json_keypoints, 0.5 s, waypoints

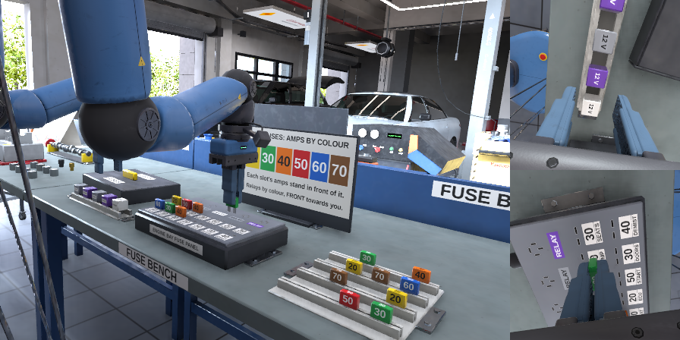R 429 -105 978, 0 -1 -100, -100 -3 0, 8. L 365 305 984, 0 0 -100, 100 3 0, 44. Base. Camera -115 -655 1176, 73 66 -18, 68 -73 5
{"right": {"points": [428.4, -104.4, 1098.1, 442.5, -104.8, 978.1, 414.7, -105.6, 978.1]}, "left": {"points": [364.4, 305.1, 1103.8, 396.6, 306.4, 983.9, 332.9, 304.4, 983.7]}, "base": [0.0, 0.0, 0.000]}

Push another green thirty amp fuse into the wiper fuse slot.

{"right": {"points": [445.6, -14.1, 1078.1, 455.1, -13.6, 958.0, 435.1, -14.2, 958.1]}, "left": {"points": [364.6, 304.4, 1104.9, 396.9, 305.6, 985.0, 333.2, 303.5, 984.8]}, "base": [-0.3, 0.4, 0.000]}
